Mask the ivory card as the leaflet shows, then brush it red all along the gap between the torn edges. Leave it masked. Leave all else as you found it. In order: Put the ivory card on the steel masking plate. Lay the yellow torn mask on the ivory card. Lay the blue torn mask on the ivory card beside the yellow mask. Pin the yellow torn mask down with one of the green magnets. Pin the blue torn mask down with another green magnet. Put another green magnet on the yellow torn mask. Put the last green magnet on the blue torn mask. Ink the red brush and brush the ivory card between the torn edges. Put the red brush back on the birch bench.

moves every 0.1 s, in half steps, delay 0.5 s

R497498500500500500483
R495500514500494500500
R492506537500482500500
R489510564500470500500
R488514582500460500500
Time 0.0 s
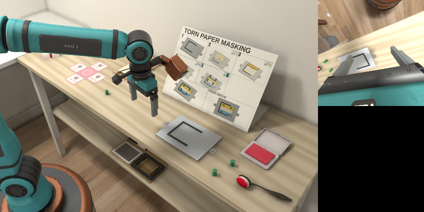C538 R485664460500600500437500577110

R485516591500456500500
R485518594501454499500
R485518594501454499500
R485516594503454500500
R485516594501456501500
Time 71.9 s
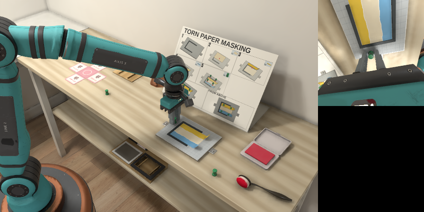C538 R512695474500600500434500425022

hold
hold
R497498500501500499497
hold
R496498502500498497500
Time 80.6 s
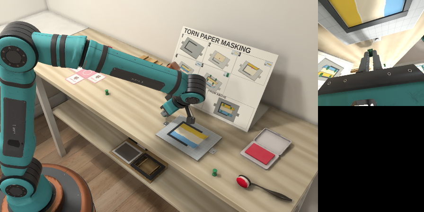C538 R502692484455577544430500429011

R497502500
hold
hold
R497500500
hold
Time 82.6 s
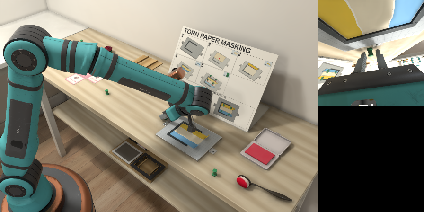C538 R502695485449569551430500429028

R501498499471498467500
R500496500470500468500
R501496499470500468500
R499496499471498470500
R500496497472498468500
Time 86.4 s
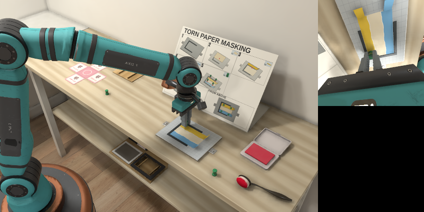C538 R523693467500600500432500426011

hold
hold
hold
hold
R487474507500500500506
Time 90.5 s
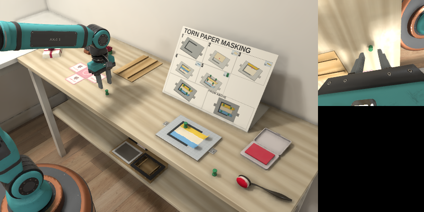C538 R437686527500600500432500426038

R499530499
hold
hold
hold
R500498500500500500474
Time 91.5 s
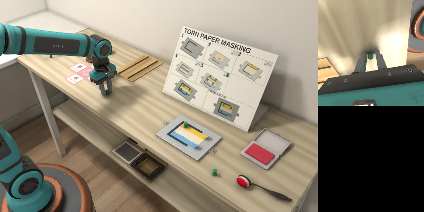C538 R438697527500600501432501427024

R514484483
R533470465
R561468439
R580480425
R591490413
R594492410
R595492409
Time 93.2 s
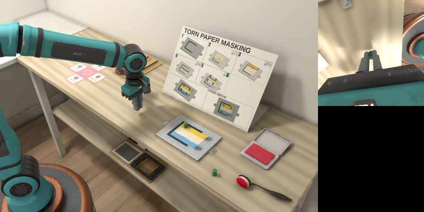C538 R478691489500600501432501426011

R591494413
R577506425
R559516441
R535520467
R514516486
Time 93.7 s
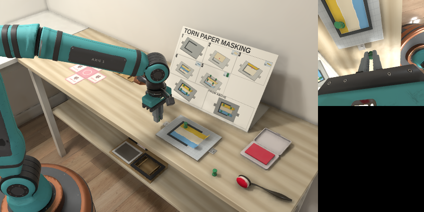C538 R498689470500600501432501426011

R501512499
R497510500
R499508501
R497506500
R497502500
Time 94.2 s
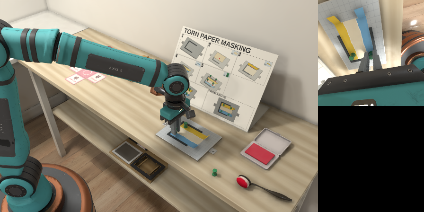C538 R513692456500600501432501426011

R497500500500500500520
R497498500500500500500
hold
hold
hold
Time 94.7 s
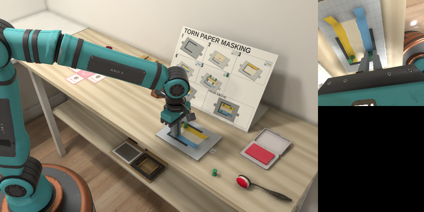C538 R513694456500600500432501426012

R500496500500500500480
hold
hold
R489472514500500500524
R479454530
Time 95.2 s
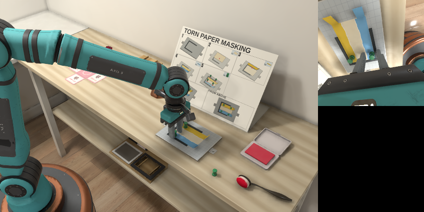C538 R513695456500600500432500427031

R458450562
R438468588
R428488608
R422492614
R421494615
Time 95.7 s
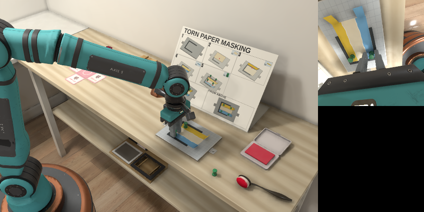C538 R512693457500600500432500427032

R422492614
R423494615
R423492615
R422492616
R422494614
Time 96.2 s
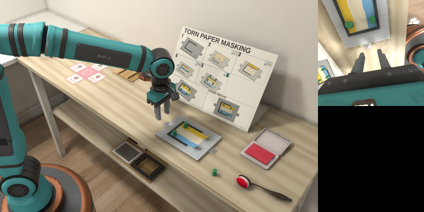C538 R497687480500600500432500427037

R422494614
R422494614
R423492615
R423494615
R423494615
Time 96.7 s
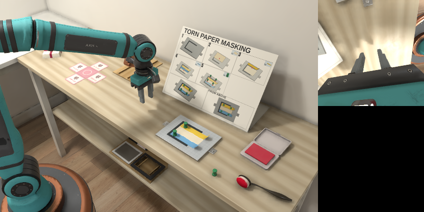C538 R482686502500600499432500427037

R423494615
R423492615
R423492615
R422494614
R422494614
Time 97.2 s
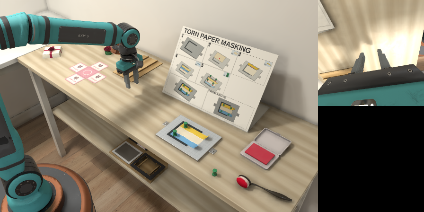C538 R466685527500600499432500427037

R423494615
R423494615
R423494615
R423494615
R425494613
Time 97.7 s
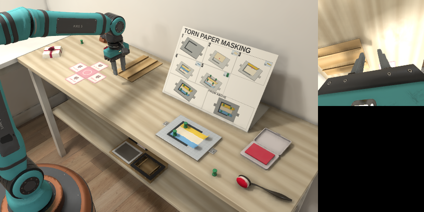C538 R450684553501600499432500427037

R425494613
R425492613
R423492615
R423494612
R423494612
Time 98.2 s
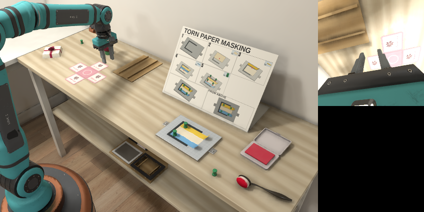C538 R433683578501600500432500427037

R425494613
R425492613
R425494613
R425494611
R425494611
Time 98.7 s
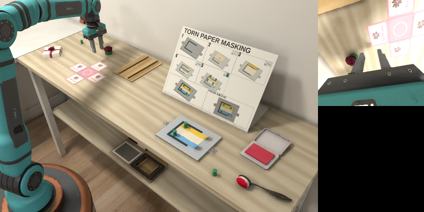C538 R416682603500600500432500427037

R425492611
R425492611
R429492606
R438494591
R452494568
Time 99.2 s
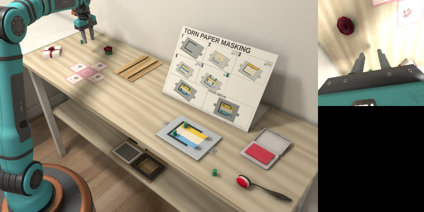C538 R400681628500600500432500427037

R473496537
R486496514
hold
R500496497
hold
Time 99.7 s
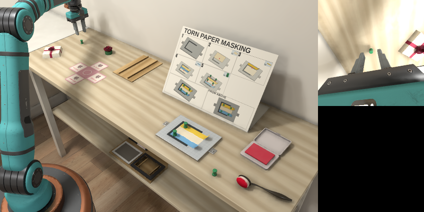C538 R384680653500600500432500427037

hold
hold
hold
hold
R501494496
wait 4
R501522496500500500494
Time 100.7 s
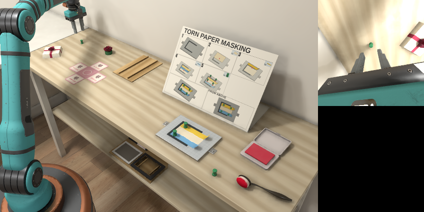C538 R382680655500600500432500427037

R503546494500500500488
R503570494
R501570493
R500560494
R500546494
R500524497
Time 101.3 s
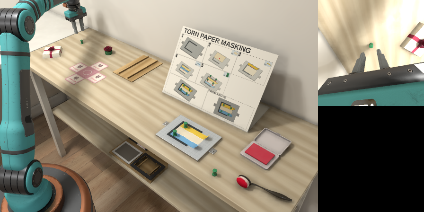C538 R383683655500600500432500427025

hold
hold
R499496499500500500474
hold
hold
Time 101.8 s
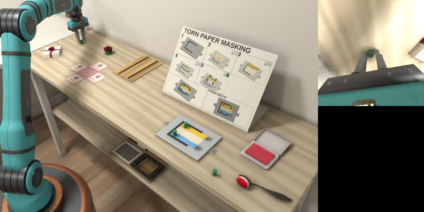C538 R383696654500600500432500427025

hold
hold
hold
R516484477
R534470455
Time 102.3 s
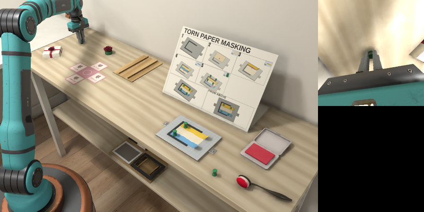C538 R383696654500600500432500427011

R558468425
R571476405
R580490393
R582492391
R582492391
R584492389
R584492389
R582494391
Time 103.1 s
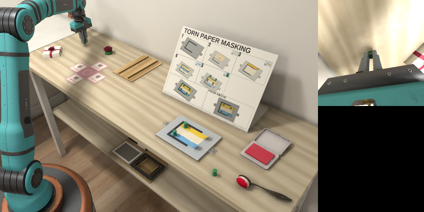C538 R393692642500600500432500427011

R582494391
R582492391
R584492389
R584492392
R584492392
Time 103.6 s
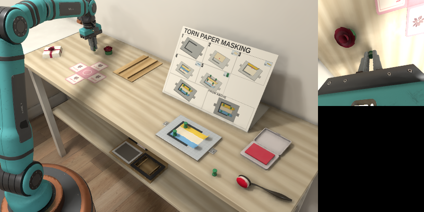C538 R409691620500600500432500427011

R584492392
R584492389
R584492389
R582494391
R584494392
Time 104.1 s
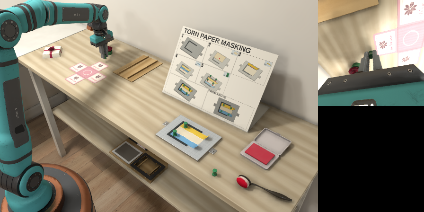C538 R429691594500600500432500427011

R584494392
R585492391
R584492389
R582492391
R584494392
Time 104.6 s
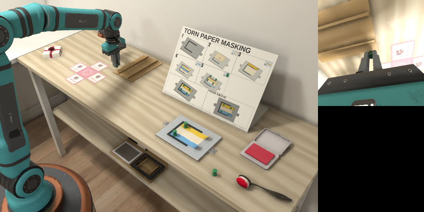C538 R446690573500600500432500427011

R584494392
R585494391
R584492392
R584492392
R584492392
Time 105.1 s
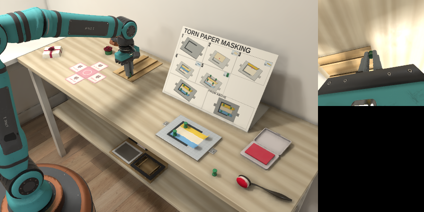C538 R466689546500600501432500427011

R584494392
R584494392
R584494392
R584492392
R584492392
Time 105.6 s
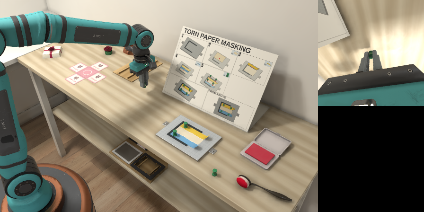C538 R482688525499600501432500426011

R584494392
R585494393
R584494392
R585494393
R584494392
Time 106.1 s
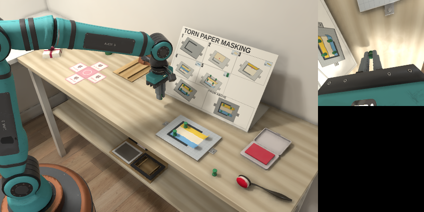C538 R502687499500600501432500427011

R584494392
R580498396
R566516416
R547532440
R525536468
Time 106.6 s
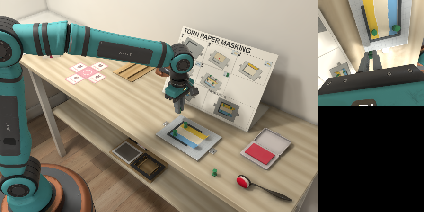C538 R519686477500600501432500427011

R510524487
R500514500
R497508503
R497508500
R497506500
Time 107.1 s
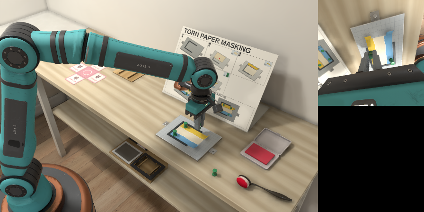C538 R535688457499600500432500427011

R497504500
R497500500500500500521
hold
hold
R499496501
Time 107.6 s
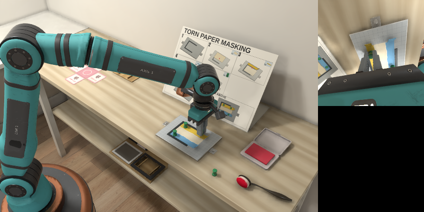C538 R536693455500600500432500427011

hold
hold
hold
hold
hold
R496498502
